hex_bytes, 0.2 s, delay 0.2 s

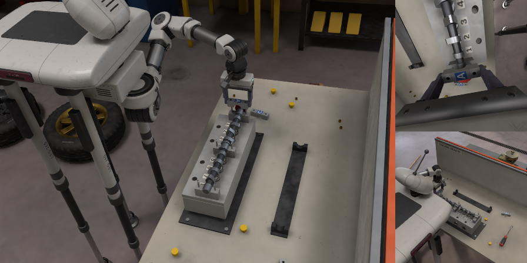R 48 965 1190, 0 100 0, -94 0 34, 80. Base. Camera 1997, -7 68 73, 99 11 0

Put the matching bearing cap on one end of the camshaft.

7D08028208007FF80E62C800800800
